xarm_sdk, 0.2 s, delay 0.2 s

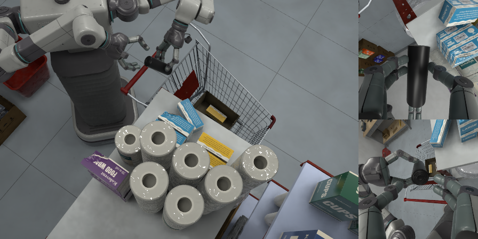R 372 271 1505, 6 69 -72, 55 -63 -55, 56, tips 0 -37 145, 12 36 146, -12 36 146. L 375 361 1425, 55 -45 -70, 83 36 42, 34, tips 0 25 145, 12 -25 146, -12 -27 146. Camera 1011 217 2592, -32 13 -94, 20 98 6
right.set_servo_cartesian([372.0, 271.4, 1505.0, -142.7, -25.0, 23.7])
right.set_gripper_position(377)
right.move_thumb(0.0, -37.2, 145.2)
right.move_index(11.5, 35.9, 146.4)
right.move_middle(-11.5, 35.8, 146.4)
left.set_servo_cartesian([375.0, 361.2, 1424.9, 149.1, 35.2, 94.5])
left.set_gripper_position(229)
left.move_thumb(0.0, 25.3, 144.6)
left.move_index(11.5, -24.9, 146.4)
left.move_middle(-11.5, -26.7, 146.4)

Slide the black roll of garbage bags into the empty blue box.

right.set_servo_cartesian([377.4, 301.0, 1471.4, -142.3, -24.9, 23.9])
right.set_gripper_position(380)
right.move_thumb(0.0, -36.6, 145.4)
right.move_index(11.5, 36.2, 146.4)
right.move_middle(-11.5, 36.2, 146.4)
left.set_servo_cartesian([375.6, 362.0, 1424.9, 149.1, 35.3, 94.5])
left.set_gripper_position(131)
left.move_thumb(0.0, -4.4, 131.7)
left.move_index(11.5, 0.0, 137.4)
left.move_middle(-11.5, -0.8, 137.4)
